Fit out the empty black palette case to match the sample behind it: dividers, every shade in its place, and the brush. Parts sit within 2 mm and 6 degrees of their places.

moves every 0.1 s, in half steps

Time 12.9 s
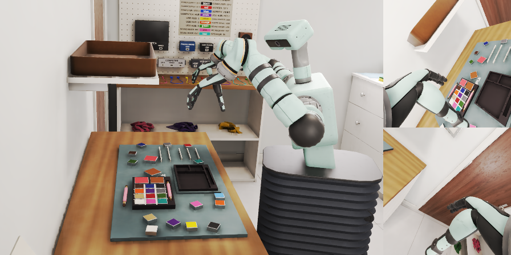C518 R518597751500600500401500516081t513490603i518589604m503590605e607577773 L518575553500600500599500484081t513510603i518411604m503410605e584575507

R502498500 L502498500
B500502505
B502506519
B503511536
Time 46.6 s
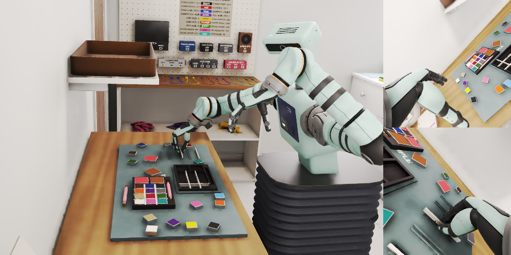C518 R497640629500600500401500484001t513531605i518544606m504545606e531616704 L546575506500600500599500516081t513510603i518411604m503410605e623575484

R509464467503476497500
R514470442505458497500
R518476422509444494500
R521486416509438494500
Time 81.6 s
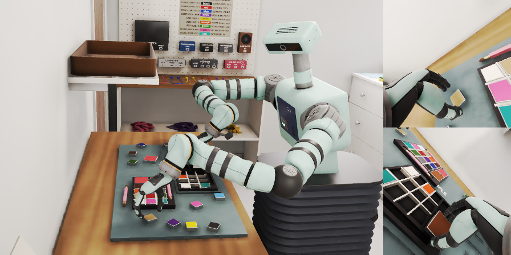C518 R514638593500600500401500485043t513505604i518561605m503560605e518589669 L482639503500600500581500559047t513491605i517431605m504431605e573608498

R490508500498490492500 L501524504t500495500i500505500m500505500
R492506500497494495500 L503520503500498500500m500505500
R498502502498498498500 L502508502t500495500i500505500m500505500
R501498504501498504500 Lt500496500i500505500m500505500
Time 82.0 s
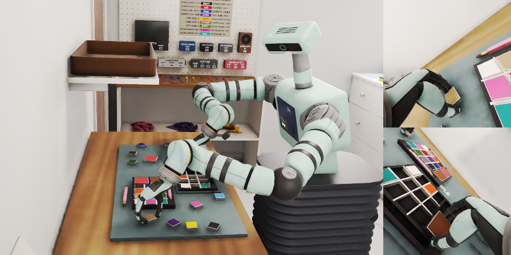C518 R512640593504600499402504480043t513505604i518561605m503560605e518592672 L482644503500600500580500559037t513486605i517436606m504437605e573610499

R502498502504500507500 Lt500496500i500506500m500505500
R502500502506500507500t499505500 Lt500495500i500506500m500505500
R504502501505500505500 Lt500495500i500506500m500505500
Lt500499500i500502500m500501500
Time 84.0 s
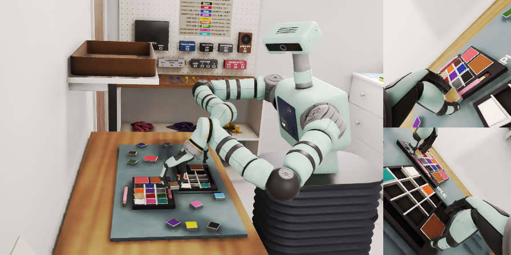C518 R511637594499600502402499479058t513504604i518574606m503574605e518589671 L497636544499600500595501530026t513482605i517443605m504442605e571611501

R468486568500496498500 L532502591500522498500
R456494591500494498500 L527508576500518500500
R452496600500492500500 L521508557502512500500
R450496601500492500500 L514506536502508500500
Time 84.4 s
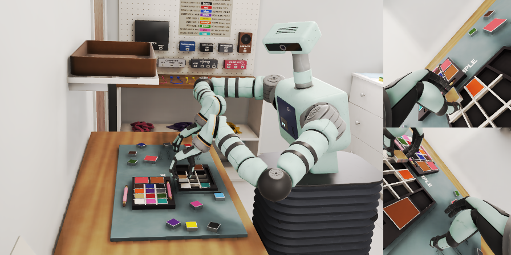C518 R503635612499600502403500475058t513504604i518574606m503574605e520589692 L502637560499600500599501517026t513482605i517443605m504442605e567614505

R450496601498492500500 L508502519
R452498599498494500500
R450498601500494500500 L502498502500500498500
R452498599500492500500
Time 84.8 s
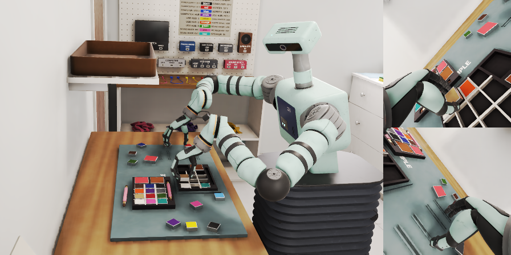C518 R491635634500600501405500470058t513504604i518574606m503574605e529589715 L503638563500600500599500515026t513482605i517443605m504442605e567615506

R459504585500494500500
R466512569500496500500 L502496500
R474514551500496500500
R484508532
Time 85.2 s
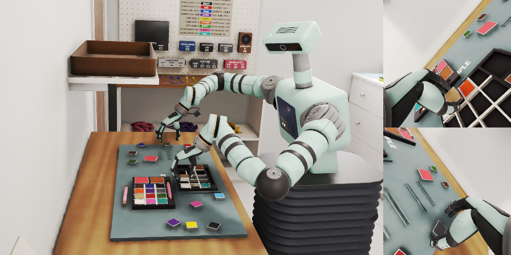C518 R483638650500600500406500465058t513504604i518574606m503574605e538588726 L503638563500600500599500515026t513482605i517443605m504442605e567614506

R495504515
R501500504
hold
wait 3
R503496497 L502498498
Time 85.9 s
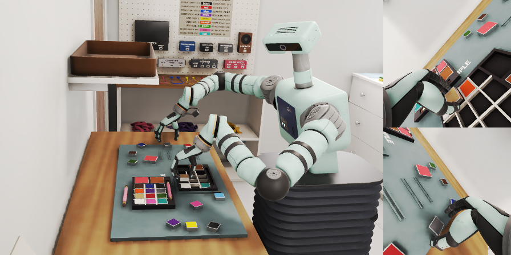C518 R482639652500600500406500465058t513504604i518574606m503574605e539588727 L503638563500600500599500515026t513482605i517443605m504442605e567614506

hold
hold
hold
R502514500t500505500i500496500m501495500 L502502500503500497500
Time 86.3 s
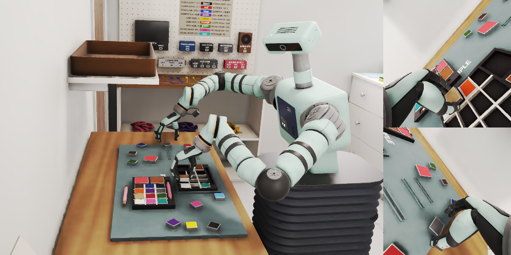C518 R483639652500600500406500465057t513504604i518574606m503574605e539588727 L503638562501600500599499515026t513482605i517443605m504442605e567614506

R502528500 L500508498507500494500t501494499i500504499
R502522500t500505500i500496500m500495500 L500506498
R502508500t500505500i500496500m500495500 L502502500
R502500500t500505500i500495500m500495500 L502500500497500503500
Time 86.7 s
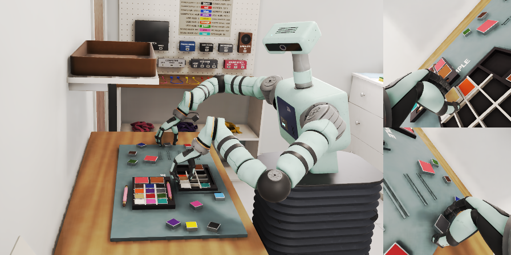C518 R483644652500600500406500465045t513511604i518568606m504567606e538591727 L503640562503600503599497515026t513482605i517443605m504443605e567615506

Rt500504500i500495500m500495500 L502498502493500504500
Rt500504500i500495500m500494500 L502500502493500504500
Rt500504500i500494500m500494500 L502502502495500503500
Rt500504500i500494500m500494500
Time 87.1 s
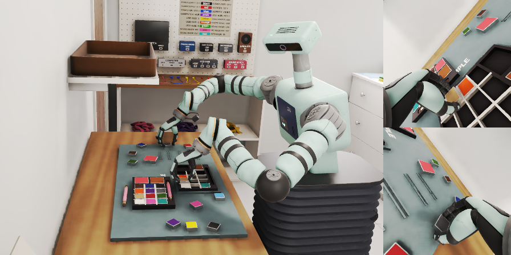C518 R483644652500600500406500465033t513515604i518562606m504560606e538591726 L503641562500600498599500515026t513482605i517443605m504443605e567616507

Rt500504500i500494500m500494500
Rt500504500i500494500m500494500
Rt499501500i500494500m500497500
R502494500i500498499 Lt501495499i500503500m500501500
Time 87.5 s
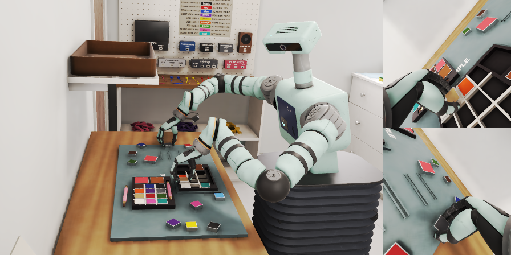C518 R483643652500600500406500465027t513516605i518556606m504556606e538591726 L503641562500600498599500515027t513482605i517443605m504443605e567616507

R502480500t500505499i500498499m500498499 L502498502500506500500t500498500i500501500
R503464497500498500500 L502498502498512500500t500501500i500499500m500499500
R511460483500490500500t501507499i500497500m500497499 L502498500498510500500t500501500i500499500m500499500
R518466461500482500500t501506499 Lt500502500i500498500m500498500
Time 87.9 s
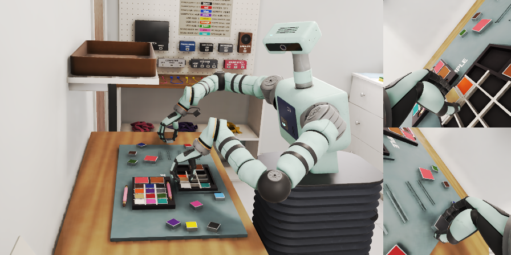C518 R483638650500600500407500462027t513517604i518557606m504556606e538589726 L503641562500600497600501509029t513484605i517442605m504442605e568616506

R534478429500466500500 L502498500t500502500i500497500m500497500
R548492401500450500500 Lt500505500i500492500m500493500
R553496388500444500500 Lt500507500i500487500m500491500
R553496388500444500500 L502496500t500505500i500490500
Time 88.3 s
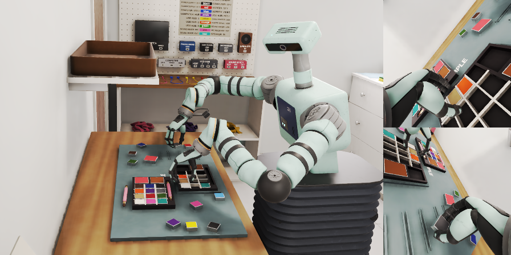C518 R494636628500600501429500430026t513517604i518556606m504556606e531591717 L503641562500600497600501509044t513489605i517432605m503434605e568616506

R553496388500444500500 L502484500502494502500i500496500
R555496388498444500500 L503470497502488502500
R556498390498444498500 L510470481500494500500i500501500
R554498390500444498500 L518476461500506500500t500499500
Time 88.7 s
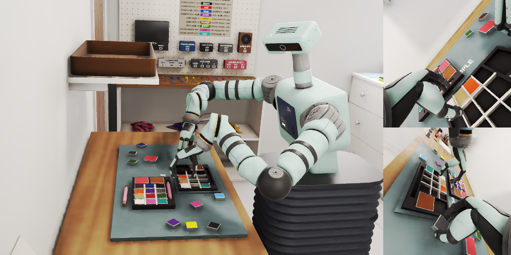C518 R505636603500600501464501407026t513517604i518556606m504556606e523595700 L504636559499600498599501513047t513491605i517431605m503432605e567613505

R553496388498444500500 L529488428502516500500
R554496390498444500500 L538494402502522500500e597490436
R549502403498452500500 L542496391500524500500e608486440
R540508420498460500500 L542498391500524498500e610476449
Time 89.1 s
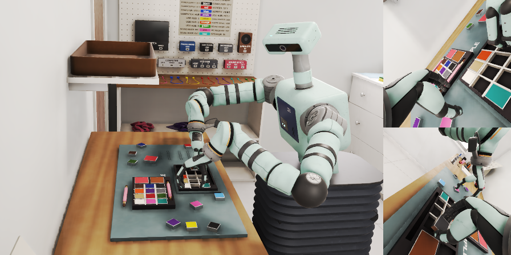C518 R515637580500600501503501400026t513517604i518556606m504556606e519598678 L512636538499600499600501496046t513490605i517431605m504432605e587610491

R529510445498472500500 L542496393500524498500e606470461
R519508467498482500500 L542496393500526500500e600470472
R509504486 L540498393500526500500e586476483
R502498498498498500500 L539498395500524500500e570486493
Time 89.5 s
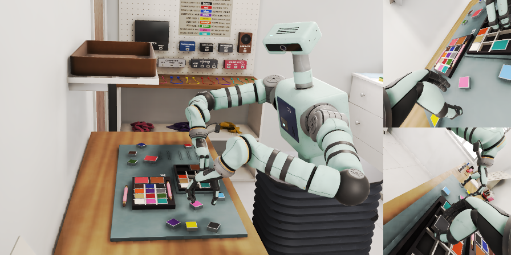C518 R519638573500600500515500401026t513517604i518556606m504556606e519600668 L520635513499600500597501477046t513490605i517431605m503432605e610603484

L537506408500520498500e551502499
L530512424500516498500e531514503
L523514446500512498500
L515512466498510498500
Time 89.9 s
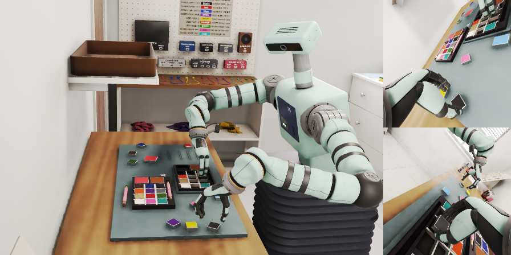C518 R519638573500600500515500401026t513517604i518556606m504556606e520601668 L525638499499600501594501467046t513490605i517431605m503432605e619604485

L509506484
hold
hold
hold
hold
